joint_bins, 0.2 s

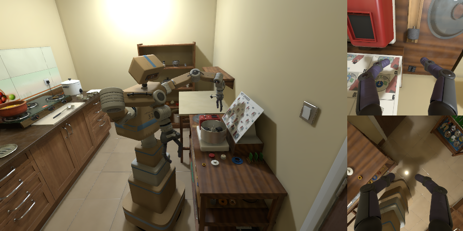R joints 143 42 -126 123 -75 11 -81, 399 -339 282, 31 -14 -94, -43 -90 -1, 45, tips 0 -31 146, 0 30 146. L joints 120 42 -142 53 -73 35 36, 459 537 206, 6 0 -100, -48 88 -3, 69, tips 0 43 146, 0 -43 146. Torso joints 478. Base. Camera 682 -916 822, -39 81 -43, 91 42 -4

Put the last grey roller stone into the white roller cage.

128 128 128 128 128 128 128 90 128 128 128 128 128 128 109 150 147 137 130 104 114 141 128 128 128 128 128 128 128 128 128 128
